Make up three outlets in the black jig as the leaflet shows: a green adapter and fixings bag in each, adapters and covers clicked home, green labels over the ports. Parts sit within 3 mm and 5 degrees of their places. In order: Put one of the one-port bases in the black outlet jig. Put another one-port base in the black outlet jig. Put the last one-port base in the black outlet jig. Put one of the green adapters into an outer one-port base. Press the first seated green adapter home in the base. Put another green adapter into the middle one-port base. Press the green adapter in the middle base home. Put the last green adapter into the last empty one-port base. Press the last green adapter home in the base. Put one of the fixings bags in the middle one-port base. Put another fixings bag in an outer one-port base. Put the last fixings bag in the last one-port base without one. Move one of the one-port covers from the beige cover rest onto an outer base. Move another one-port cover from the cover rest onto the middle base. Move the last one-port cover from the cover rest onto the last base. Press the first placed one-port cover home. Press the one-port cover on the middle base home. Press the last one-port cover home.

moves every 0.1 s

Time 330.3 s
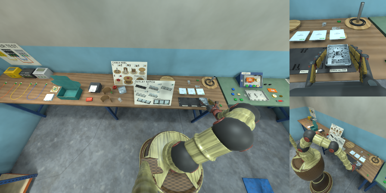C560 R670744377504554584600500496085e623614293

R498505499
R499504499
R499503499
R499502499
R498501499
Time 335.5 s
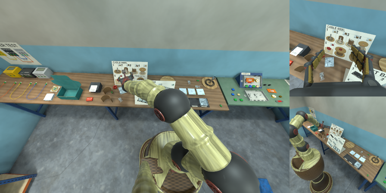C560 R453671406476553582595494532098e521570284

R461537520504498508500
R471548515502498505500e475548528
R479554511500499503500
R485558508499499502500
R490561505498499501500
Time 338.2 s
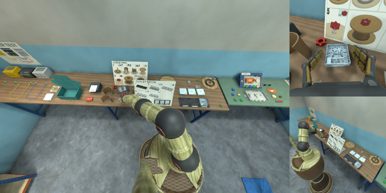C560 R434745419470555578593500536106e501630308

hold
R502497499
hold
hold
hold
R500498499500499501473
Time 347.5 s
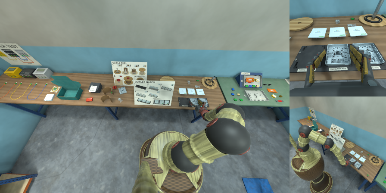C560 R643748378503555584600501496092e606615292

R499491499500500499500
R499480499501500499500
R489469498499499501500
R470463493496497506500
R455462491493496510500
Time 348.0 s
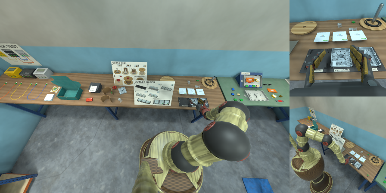C560 R637737377500556583600504498092e601603291

R446468488490495513500
R441474488488494513500
R439477488487494512500
R438478488487493510500
R438479488487492508500
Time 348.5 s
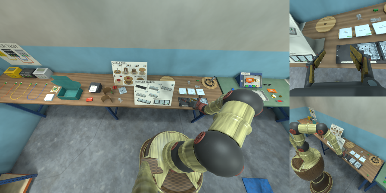C560 R608723371481571568597524502092e590579291

R437479490487491505500
R437478493488490503500
R437478496489490501500
R437479498490489499500
R437478500491489497500
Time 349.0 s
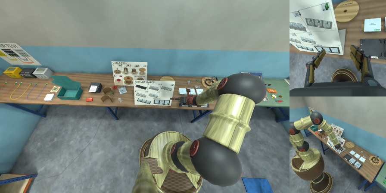C560 R575712368470582548595528512092e574561294

R437478502493488496500
R437478504495488495500
R438479505497489494500
R439478507499490493500
R439478509500490493500
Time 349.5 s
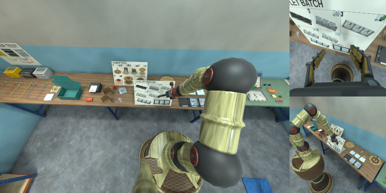C560 R543701370473590535594518528092e555548294

R440478511502491494500
R441479512504492494500
R441478513506494495500
R442478514507495497500
R443478516508496498500
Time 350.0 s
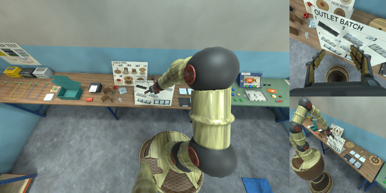C560 R512690377479590539592503540092e539541293

R444477518509497499500
R444477520510498500500
R444477523510498502500
R445477524511499503500
R446477526511501505500
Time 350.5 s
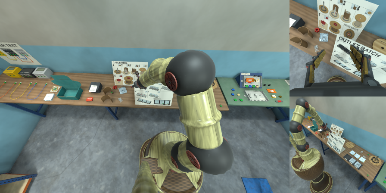C560 R481680389479582554590495543092e527543291

R447478527511502506500
R447480529511502507500
R448488530511502508500
R449502530509502508500e477541515
R454520527506501507500
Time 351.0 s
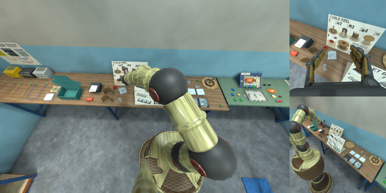C560 R455673404474569567592497539092e517558294

R461536524504501505500
R471547518502501504500
R480554512500501502500
R487558507499500501500
R492561504498500500500
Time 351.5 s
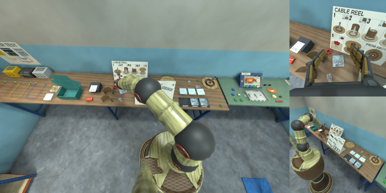C560 R436700414472566569593501537092e505582304

R495563503498500499500
R497563502498500499500
R500560501498500498500
R503554500498500498500
R504538499498500499500
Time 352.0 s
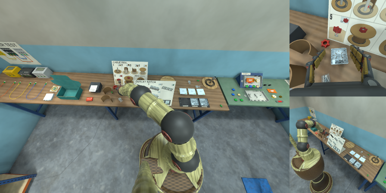C560 R433732416474570566593500537092e497607313

R504517498
R504501499
hold
hold
hold
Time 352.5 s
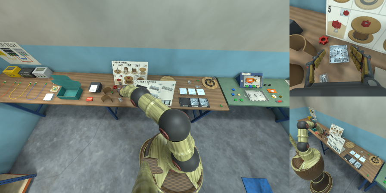C560 R434737416474571566593500537092e497610314

hold
R503499499
hold
R503498498
hold
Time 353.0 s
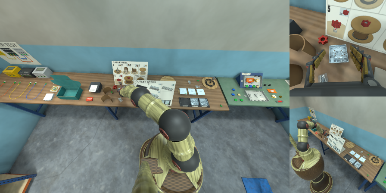C560 R434737416474571565593500537092e497611313

hold
R500500502505500502514
R500504505510499504500
R500511505513498505500
R500514505514498506500
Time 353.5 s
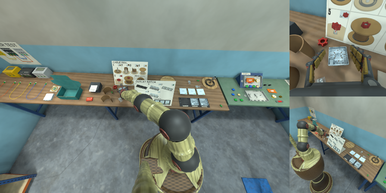C560 R434739418471564571593500537092e501623308

R500517502510499505500e502540497
R500515500
R500510499
R502509497
R502503498
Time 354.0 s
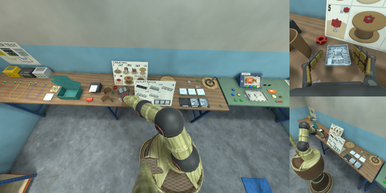C560 R434748419468554577592500539106e502635307

hold
hold
R501498499
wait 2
R501497498
hold
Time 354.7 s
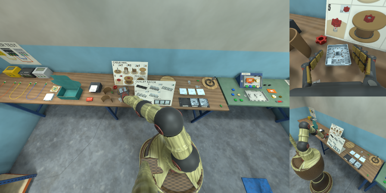C560 R433749419467554577592500539106e502635307

hold
R501497499
R501497499
hold
R501498499500500500473
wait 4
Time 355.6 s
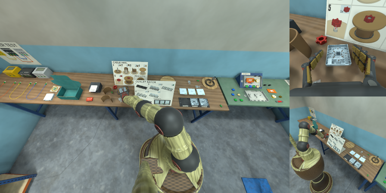C560 R433749419467554577592500539103e502635307

hold
hold
hold
hold
hold
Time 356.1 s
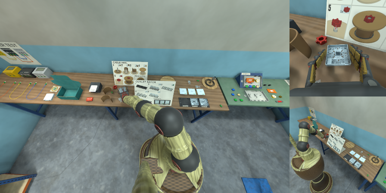C560 R433749419467554577592500539085e502635307

R502488498500500500491
R502472498501500501500
R503454499502500501500
R505443498
R507436498502501500500
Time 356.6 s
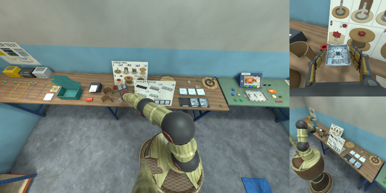C560 R435729418467552579592500539085e505623304

R510434498
R513436498501501498500
R516437497501501497500
R521439495501502497500
R526441494500502496500
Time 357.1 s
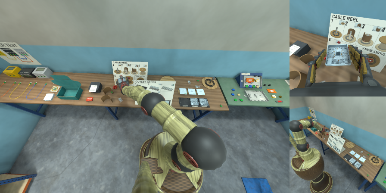C560 R443697417470551580593496537085e512596297

R532443493499502495500
R537446492497502494500
R542451491496502493500
R547455490495502493500
R551462489493502493500
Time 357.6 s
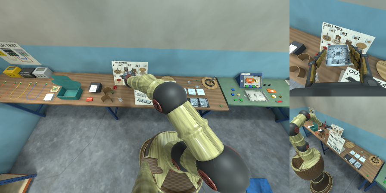C560 R463671412478559578593488535085e522568289

R555467488492502494500
R558473487491501495500
R560478487491500496500
R561483486491500498500
R562489486492500500500
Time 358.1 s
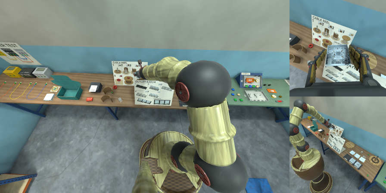C560 R494660406482571568592489536085e534544284

R563493486493499502500
R564497485493500503500
R564499485495500504500
R563502485497501505500
R563504485499502507500
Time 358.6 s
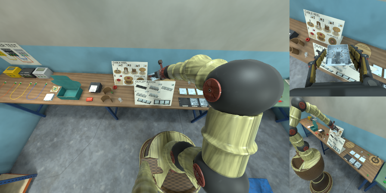C560 R526659399475575562593500538085e546538277

R562505485501502507500
R562508486503503507500
R562510487505505506500
R561512487506506505500
R560514487507507505500
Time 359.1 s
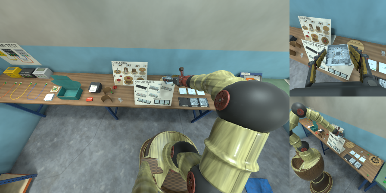C560 R558665392470566569594509532085e555546272

R559517487508509504500
R558521488509510502500
R556525488509510500500
R554529488508511499500
R551534489507511497500
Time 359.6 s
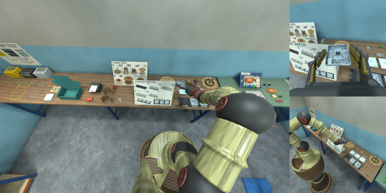C560 R585677387479554581598509519085e564559273

R548538489506511496500
R544542490504510496500e524530518
R538546491502509495500
R533550492501509495500
R528553493500508496500
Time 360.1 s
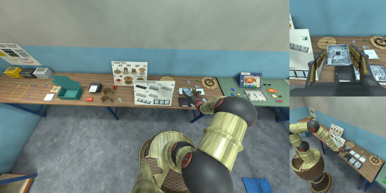C560 R608701382496549587600501504085e576577281

R522556493498506497500
R516559494497505498500
R511559496497504499500
R506557497497503500500
R502548498497502501500
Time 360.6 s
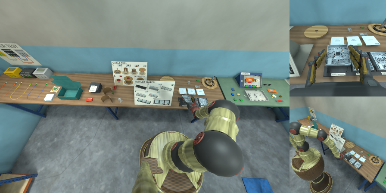C560 R617735380504552585600499496085e586600290

R499536498497501501500
R498521499
R498508499
hold
hold
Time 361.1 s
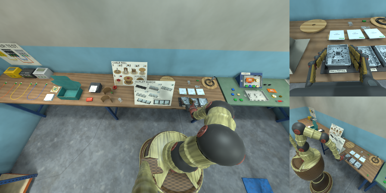C560 R617743379504554584600500495085e589608293

hold
hold
R497499500
hold
hold
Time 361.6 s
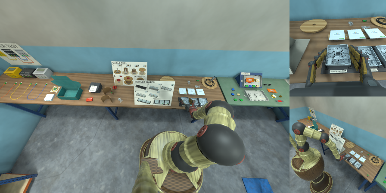C560 R617743380504554584600500495085e589608293

hold
R499501498e503501505
R499504498e505503507
R499505498
R499505499
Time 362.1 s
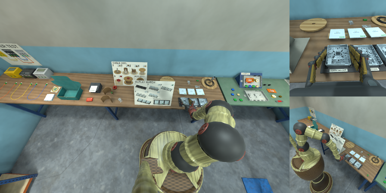C560 R616746379504554584600500496085e590610295

R499503498
R499503499
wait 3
R499499499500500500510
R499499499500500500507
hold
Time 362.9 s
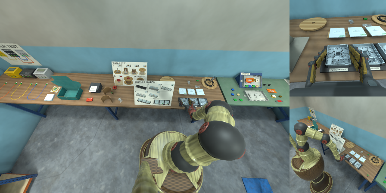C560 R617748379503554584600501496085e591611295

hold
hold
Re506496510
R499493499
R499484499
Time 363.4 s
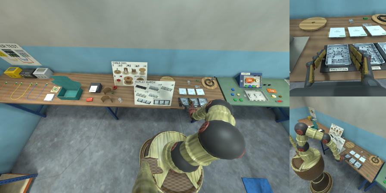C560 R616748379504554584600501495092e592610296

R499478500
R499479499
R499485499
R499492499
R500497500500500500500
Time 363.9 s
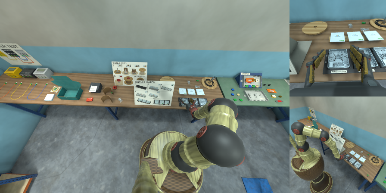C560 R617739379504554584600500495092e590603294

Re517491521
Re517491521
hold
Re510495515
Re509495512
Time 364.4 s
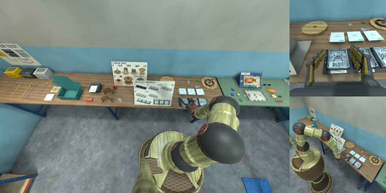C560 R616740379504555584600500495092e592602296

Re509495512
Re509495513
R499497498
hold
hold
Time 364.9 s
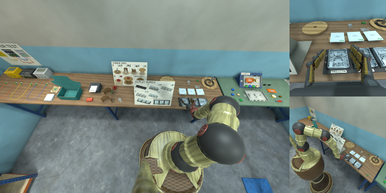C560 R616739379504554584600500495092e592602296

hold
R492481498499496500460
R483463496498491500460
R470458494496483499460
R457467490493476499500
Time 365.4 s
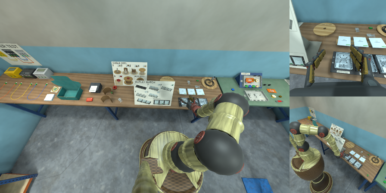C560 R607726377490558581599499513092e589590293

R453476489492472499500
R452483489492471499460
R451488489493470498460
R451491489494470497460
R451492489494471497462
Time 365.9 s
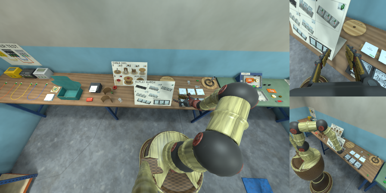C560 R585719372459568561583499556059e586577296

R452491490494471496500
R452490492495471495500
R452491493495471494500
R451492494496471494500
R451491495496471494500
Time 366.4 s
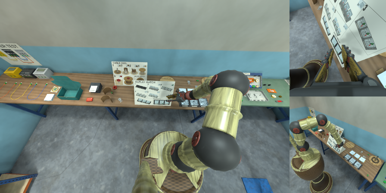C560 R557715368443578525539500592030e576570304

R451491495497470493500
R450490497498469493500
R449490498499469493500
R450490499500469492500
R449490500501469492500
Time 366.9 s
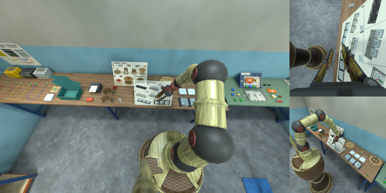C560 R532711368451587491483500599030e559565311

R448490501502468493500
R448490502503468493500
R448489504504467493500
R448489505506467494500
R447489506506466494500
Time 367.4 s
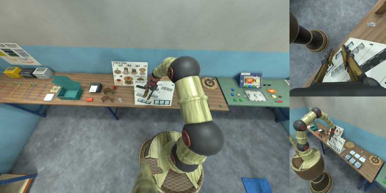C560 R504706370476594475429500571030e537565315

R446489508507466495500
R445489510508465496500
R444488512509465497500
R443488515510464498500
R442489517510463500500
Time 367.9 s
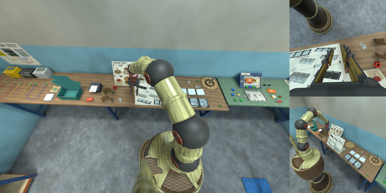C560 R477701377497598480402501518030e516568315

R442492519510463501500
R443500520510464502500
R445511519510466503500
R456528515508472504500
R469539511506480504500
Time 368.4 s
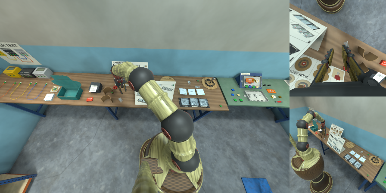C560 R446708388502600497412500452030e499579317

R485542506503489503500
R495533502502496502500
R501518499
R503505498
hold
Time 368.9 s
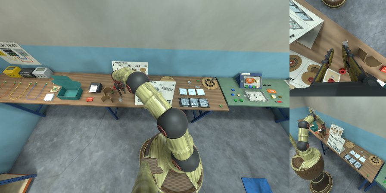C560 R443720389500600500416500446030e494588320

hold
hold
hold
R502499499
R503499499
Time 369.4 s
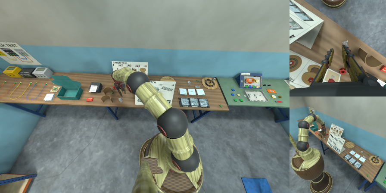C560 R443721389500600500415500447030e495589320

R503498499
hold
hold
hold
B502501501
B507506504
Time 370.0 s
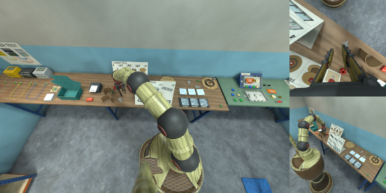C560 R443720389500600500415500447030e494589321

B514511507
B520516509
B525520511
B529524514
B532526516
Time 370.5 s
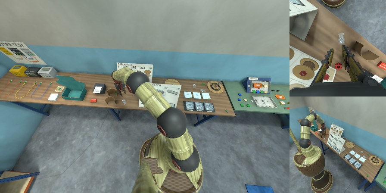C560 R442721390500600499415500447030e494590321

B534527516
B534527515
B532526515
B528524514
B524520512
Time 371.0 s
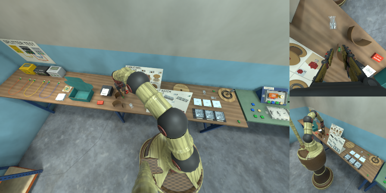C560 R443721389500600499415500447030e493588321

B520516509
B514511506
B507505503
hold
hold
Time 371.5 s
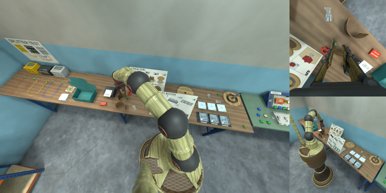C560 R444720388500600499415500447030e496588319

R501498499
hold
hold
hold
hold
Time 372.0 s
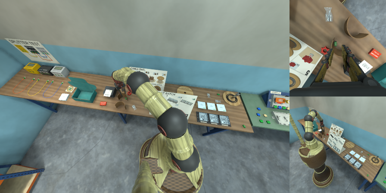C560 R443721389500600500415500447030e495589320

hold
R509500504500497501500
R516505509499495502500
R515516508499496502500
R509525504
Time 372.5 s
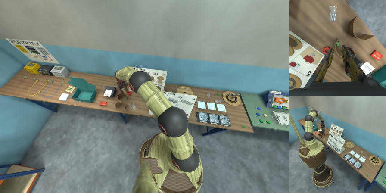C560 R447724392498600498418497443030e497591323

R504530501500499500500
R501530500
R501531498
R502530498
R503526500
